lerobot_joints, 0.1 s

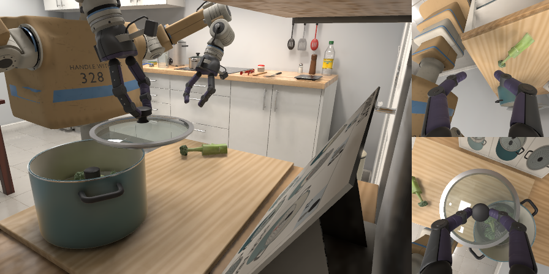R joints 139 32 -120 99 -66 23 -131, 479 -246 212, 34 11 -93, 31 -95 0, 28, tips 0 -22 146, 0 22 146. L joints 126 35 -114 110 -47 38 -19, 353 118 149, -14 -47 -87, 96 -29 0, 52, tips 0 35 146, 0 -34 147. Torso joints 455. Base. Camera 870 -644 341, -50 80 -32, 85 53 2
{"right_j1.pos": 139.4, "right_j2.pos": 32.3, "right_j3.pos": -120.1, "right_j4.pos": 99.0, "right_j5.pos": -65.8, "right_j6.pos": 22.9, "right_j7.pos": -131.2, "right_grip.pos": 22, "right_thumb_x.pos": 0.0, "right_thumb_y.pos": -22.3, "right_thumb_z.pos": 145.9, "right_index_x.pos": 0.0, "right_index_y.pos": 22.5, "right_index_z.pos": 146.2, "left_j1.pos": 125.6, "left_j2.pos": 34.9, "left_j3.pos": -113.8, "left_j4.pos": 109.9, "left_j5.pos": -46.7, "left_j6.pos": 37.5, "left_j7.pos": -18.8, "left_grip.pos": 42, "left_thumb_x.pos": 0.0, "left_thumb_y.pos": 34.6, "left_thumb_z.pos": 145.8, "left_index_x.pos": 0.0, "left_index_y.pos": -34.4, "left_index_z.pos": 146.5, "t1.pos": 454.7, "forward.pos": 0.0, "left.pos": 0.0, "turn_left.pos": 0.0}

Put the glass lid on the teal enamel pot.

{"right_j1.pos": 142.6, "right_j2.pos": 39.5, "right_j3.pos": -122.0, "right_j4.pos": 102.6, "right_j5.pos": -68.2, "right_j6.pos": 23.7, "right_j7.pos": -136.5, "right_grip.pos": 11, "right_thumb_x.pos": 0.0, "right_thumb_y.pos": 0.3, "right_thumb_z.pos": 136.3, "right_index_x.pos": 0.0, "right_index_y.pos": -7.9, "right_index_z.pos": 131.8, "left_j1.pos": 125.6, "left_j2.pos": 34.8, "left_j3.pos": -113.8, "left_j4.pos": 109.9, "left_j5.pos": -46.8, "left_j6.pos": 37.5, "left_j7.pos": -18.8, "left_grip.pos": 42, "left_thumb_x.pos": 0.0, "left_thumb_y.pos": 34.6, "left_thumb_z.pos": 145.7, "left_index_x.pos": 0.0, "left_index_y.pos": -34.8, "left_index_z.pos": 146.5, "t1.pos": 454.8, "forward.pos": 0.0, "left.pos": 0.2, "turn_left.pos": 0.0}
